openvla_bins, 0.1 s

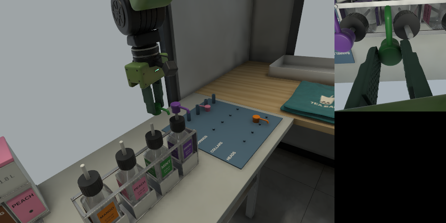R -30 -4 530, 13 86 49, -54 47 -69, 28. Base. Camera 500, -13 -86 -49

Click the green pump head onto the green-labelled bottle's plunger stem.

125 130 125 128 128 128 49 128 128 128
